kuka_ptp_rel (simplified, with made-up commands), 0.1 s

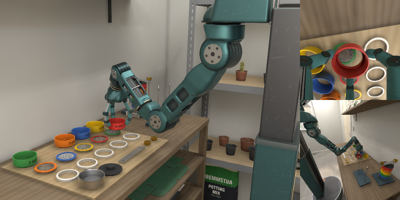R joints 11 34 101 -18 -97 -160, 559 -122 73, 0 1 -100, -78 63 0, 75, tips 0 -45 152, 40 23 152, -40 23 152. Torso joints 637. Base. Camera -184 979 509, 45 -86 -25, -88 -47 2

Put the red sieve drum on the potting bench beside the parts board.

PTP_REL {A1 2.80, A2 -0.24, A3 -0.53, A4 0.42, A5 0.54, A6 -0.31}
GRIP(60.3)
